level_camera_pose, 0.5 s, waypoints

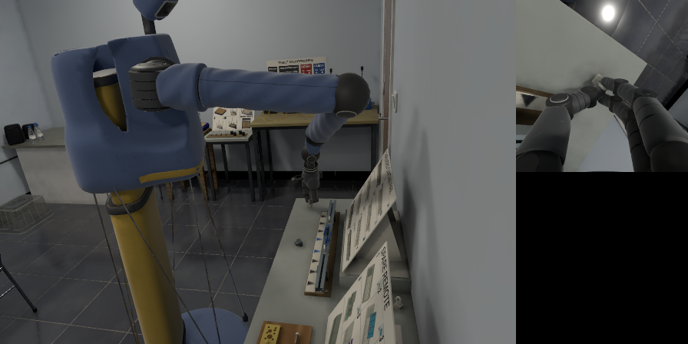R 164 756 1523, 1 94 33, -17 -33 93, 0, tips 0 -5 174, 15 6 177, -15 3 176. Base. Camera 798, -4 37 93, 99 10 0
R541689631501594533483467593000t500500500i500500500m500500500 B500500500

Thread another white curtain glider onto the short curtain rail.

R559676627495594533465468588000t500521488i500481491m500483491
